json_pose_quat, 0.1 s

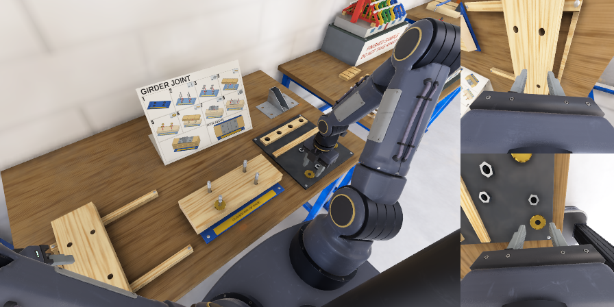R 293 -401 42, 0 0 -100, -100 -2 0, 49. L 430 407 98, 12 -42 -90, 5 91 -42, 42. Base. Camera 43 192 760, 51 -41 -76, -59 -80 3
{"right": {"position": [0.293, -0.401, 0.042], "rotation": [0.000, 0.714, -0.700, 0.001], "gripper": 0.049}, "left": {"position": [0.430, 0.407, 0.098], "rotation": [0.063, 0.013, 0.974, -0.215], "gripper": 0.042}, "base": [0.000, 0.000, 0.000]}

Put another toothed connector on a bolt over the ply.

{"right": {"position": [0.293, -0.401, 0.037]}}
